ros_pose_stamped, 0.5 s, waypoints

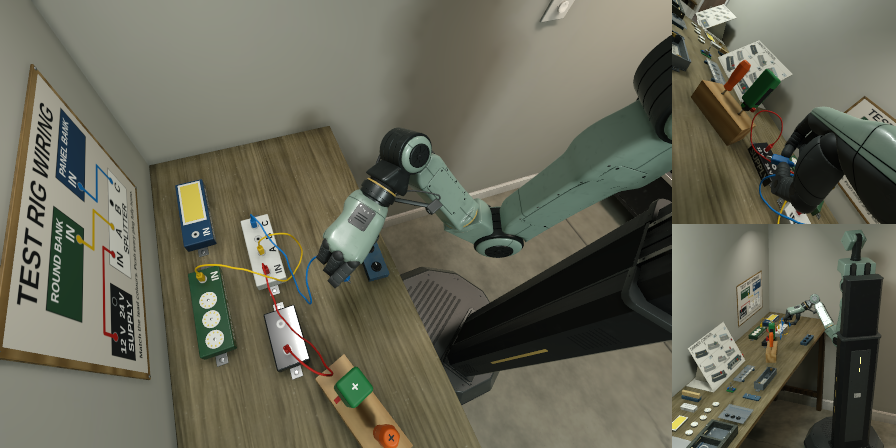R 345 354 149, 8 36 -93, -11 93 35, 1, tips 23 41 128, 24 67 131, 8 54 76, -13 52 67. Base. Camera 236 548 738, 27 -41 -87, -79 -62 5
pose: {position: {x: 0.3446, y: 0.3543, z: 0.1488}, orientation: {x: -0.050, y: 0.981, z: 0.181, w: 0.048}}
gripper: {position: 0.0009}
thumb: {thumb_x: 0.0227, thumb_y: 0.0406, thumb_z: 0.1285}
index: {index_x: 0.0244, index_y: 0.0674, index_z: 0.1309}
middle: {middle_x: 0.0084, middle_y: 0.0537, middle_z: 0.0758}
ring: {ring_x: -0.0134, ring_y: 0.0519, ring_z: 0.0671}
base: {forward: 0.0000, left: 0.0000, turn_left: 0.000}

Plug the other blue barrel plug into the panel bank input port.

pose: {position: {x: 0.5344, y: 0.3882, z: 0.1676}, orientation: {x: -0.176, y: 0.932, z: 0.209, w: 0.239}}
gripper: {position: 0.0000}
thumb: {thumb_x: 0.0248, thumb_y: 0.0564, thumb_z: 0.1205}
index: {index_x: 0.0278, index_y: 0.0520, index_z: 0.1213}
middle: {middle_x: 0.0084, middle_y: 0.0534, middle_z: 0.0760}
ring: {ring_x: -0.0134, ring_y: 0.0511, ring_z: 0.0675}
